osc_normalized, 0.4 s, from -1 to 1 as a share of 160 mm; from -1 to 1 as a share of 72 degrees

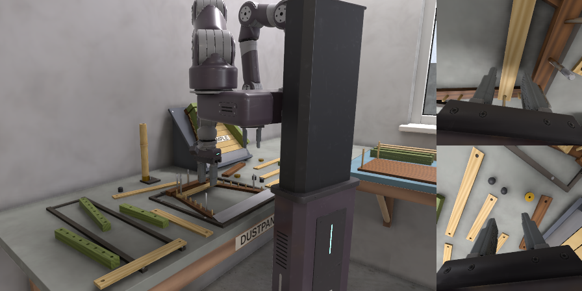R 290 -147 137, -1 0 -100, 55 84 -1, 44. L 268 80 34, 0 0 -100, 96 27 0, 44. Base. Camera -645 655 388, 81 -55 -20, -56 -83 0

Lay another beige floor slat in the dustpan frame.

[0.000, 0.000, 0.000, 0.000, 0.000, 0.000, 0.07, -0.003, 0.001, 0.233, 0.000, 0.000, 0.000, 0.07, 0.000, 0.000, 0.000]
